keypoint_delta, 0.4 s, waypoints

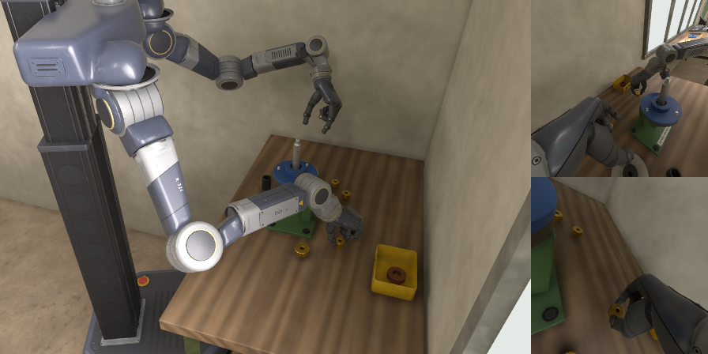R 217 777 806, 0 100 0, 92 0 38, 10, tips 15 28 124, 15 62 126, 7 44 65, -10 41 57, -21 41 52. L 163 595 1105, -36 87 -33, -68 0 73, 38, tips 15 -10 125, 15 -83 125, 6 -43 74, -10 -40 66, -21 -40 59. Base. Camera 821, 1 58 81, 100 -2 0

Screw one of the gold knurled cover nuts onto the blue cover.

R481450510510500499486500501t501514496i502487495m500500498r500500499l500501499 L500499500498501504504500497t501501500i500500500m500500500r500500500l500500499 B500500500
